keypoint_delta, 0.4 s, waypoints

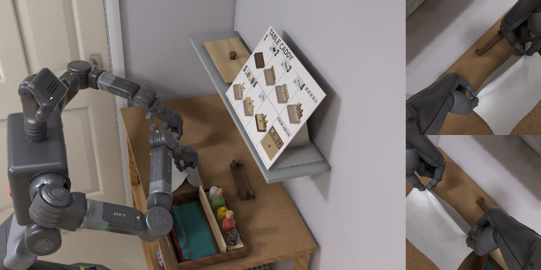R -38 1384 1458, -3 100 5, 87 0 50, 0, tips 15 30 123, 18 45 123, 6 45 63, -10 43 56, -22 42 51. L -91 1385 1626, -1 100 -6, -100 -1 -6, 0, tips 16 -43 122, 16 -58 124, 7 -45 63, -10 -43 56, -22 -41 51. Base. Camera 1468, 1 64 77, 100 -2 0

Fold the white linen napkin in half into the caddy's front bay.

R501459493495500501503500505t501506498i500498499m500500500r500500500l500500500 L500460495495500497504500498t500498499i500502500m500500500r500500500l501501501
